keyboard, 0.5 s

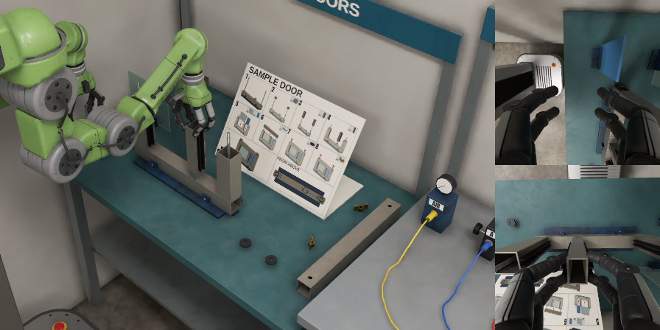R -133 1135 1513, 0 100 -1, -75 0 66, 24, tips 18 -20 145, 18 20 146, -18 20 145, -18 -20 145. L -451 1159 1587, 0 100 0, 67 0 74, 57, tips 18 37 146, 18 -37 146, -18 -37 146, -18 36 146. Base. Camera 2121, 1 64 77, 100 -1 0

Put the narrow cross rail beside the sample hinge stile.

R> f9 x15
